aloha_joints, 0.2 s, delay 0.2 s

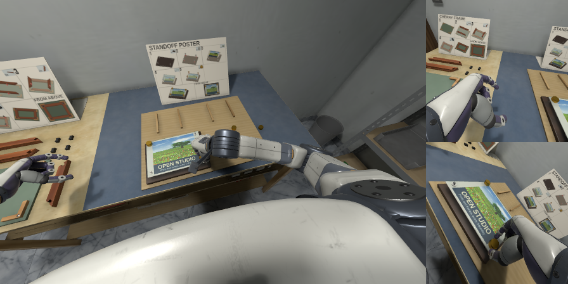R joints 34 33 -61 134 23 -89 47, 394 -45 69, 0 -1 -100, 88 47 0, 16, tips 15 25 124, 16 67 125, 7 45 69, -10 42 62, -21 41 56. L joints 29 111 -63 125 9 -5 136, 428 401 150, 28 -58 -77, -90 -44 0, 38, tips 11 -9 124, 21 -88 125, 5 -36 72, -9 -34 63, -20 -35 59. Torso joints 705. Base. Head -15 56. Camera 118 -18 584, 54 -14 -83, -26 -97 0
[0.503, 1.937, -1.101, 2.190, 0.159, -0.089, 2.375, 0.39, 0.011, -0.009, 0.124, 0.021, -0.088, 0.125, 0.005, -0.036, 0.072, -0.009, -0.034, 0.063, -0.020, -0.035, 0.059, 0.601, 0.583, -1.058, 2.346, 0.395, -1.559, 0.812, 0.17, 0.015, 0.025, 0.124, 0.016, 0.067, 0.125, 0.007, 0.045, 0.069, -0.010, 0.042, 0.062, -0.021, 0.041, 0.056, 0.705, 0.000, 0.000, 0.000, -0.262, 0.979]

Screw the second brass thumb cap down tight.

[0.503, 1.938, -1.101, 2.190, 0.159, -0.089, 2.375, 0.39, 0.011, -0.009, 0.124, 0.022, -0.087, 0.125, 0.005, -0.036, 0.072, -0.009, -0.034, 0.064, -0.020, -0.035, 0.059, 0.601, 0.583, -1.058, 2.346, 0.395, -1.559, 0.813, 0.06, -0.001, 0.033, 0.124, 0.030, 0.059, 0.126, 0.007, 0.045, 0.069, -0.010, 0.042, 0.062, -0.021, 0.041, 0.056, 0.705, 0.000, 0.000, 0.000, -0.263, 0.979]
